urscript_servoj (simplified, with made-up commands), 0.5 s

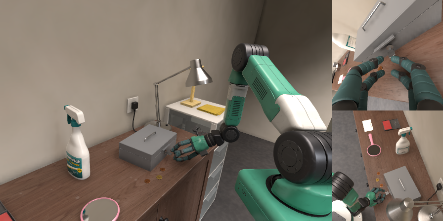R joints 91 57 126 -75 -56 138, 255 -414 48, 80 -19 -57, -58 -50 -65, 15, tips 18 -16 147, 18 15 147, -18 15 146, -18 -15 146. Torso joints 826. Camera 472 326 534, -18 -92 -34, -98 16 10
servoj([1.5836, 0.9997, 2.2038, -1.3083, -0.9752, 2.4046])
rq_move(225)
set_thumb([0.018, -0.016, 0.147])
set_index([0.018, 0.015, 0.147])
set_middle([-0.018, 0.015, 0.146])
set_ring([-0.018, -0.015, 0.146])
set_torso([0.826])

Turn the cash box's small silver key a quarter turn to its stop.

servoj([1.5623, 1.0304, 2.1143, -1.4165, -0.9493, 2.9174])
rq_move(223)
set_index([0.018, 0.016, 0.147])
set_middle([-0.018, 0.016, 0.147])
set_ring([-0.018, -0.016, 0.147])
